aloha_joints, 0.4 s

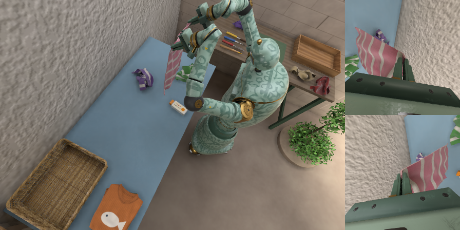R joints 141 22 -86 91 120 -113 17, 547 -77 530, 74 -2 -67, -67 1 -74, 3. L joints 121 30 -58 98 122 -139 21, 548 154 532, 74 -1 -67, 67 -1 74, 4. Torso joints 275. Base. Camera 344 802 1148, 8 -43 -90, -90 -41 12
[2.111, 0.525, -1.012, 1.709, 2.133, -2.434, 0.360, 0.04, 2.465, 0.378, -1.508, 1.590, 2.103, -1.966, 0.288, 0.03, 0.275, 0.000, 0.000, 0.000]

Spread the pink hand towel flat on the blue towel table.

[2.105, 0.530, -1.007, 1.714, 2.127, -2.430, 0.359, 0.00, 2.465, 0.375, -1.508, 1.589, 2.101, -1.966, 0.289, 0.00, 0.275, 0.005, 0.051, -0.002]
